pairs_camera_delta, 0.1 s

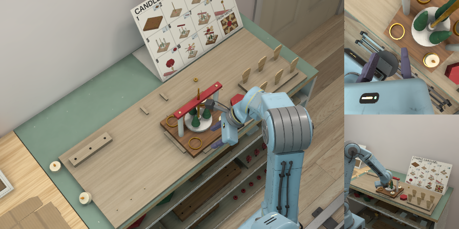R 136 49 1500, -58 42 70, 1 -85 52, 52. Base. Camera 1400, -5 -54 -84

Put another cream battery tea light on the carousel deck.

position x=-51 y=+27 z=-19 rotation rx=-0.2 ry=-1.1 rz=-8.8 | base forward=+0 left=+0 turn_left=+0.0
